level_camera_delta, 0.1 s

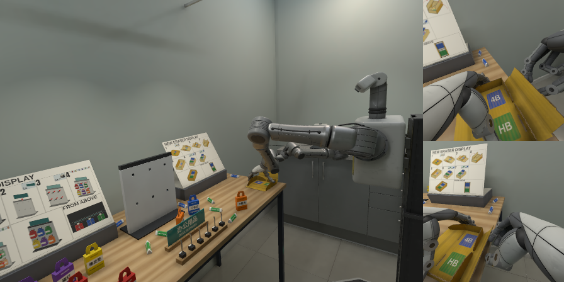R 366 506 1474, -39 81 -44, -76 -1 65, 25, tips 15 30 134, 26 71 135, 7 72 135, -11 43 71. L 297 532 1396, 25 94 23, 77 -5 -64, 104, tips 6 39 115, 25 -126 125, 7 -124 132, -12 -125 124. Base. Camera 553, -1 17 99, 100 7 0

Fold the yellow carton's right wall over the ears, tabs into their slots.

R492492492512480507501t500501501i499501500m500500500r500500500 L500506500502500502500t499494504i500500500m500511503r500502501
